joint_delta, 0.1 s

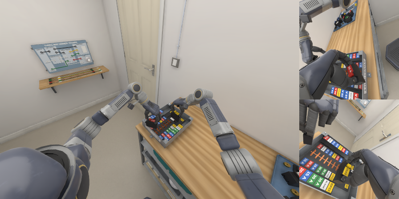R joints 1 63 -35 50 52 -75 -34, 640 15 164, 0 -1 -100, 51 86 -1, 39, tips 15 19 125, 24 73 126, 6 73 125, -10 43 56, -22 42 51. L joints 40 63 -62 76 89 -91 -62, 511 152 171, 0 -1 -100, 3 100 -1, 39, tips 16 -17 125, 24 -71 126, 6 -70 125, -10 -43 56, -22 -42 51. Torso joints 657. Base. Head 19 39. Camera 118 35 679, 73 25 -63, 33 -94 0

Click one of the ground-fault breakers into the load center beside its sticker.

R507494503509503500497484t503535489i498483496m499483494r500499501l500499500 L498501499503499501505485t501482497i499508498m500510497r500500501l500500500 B503508512
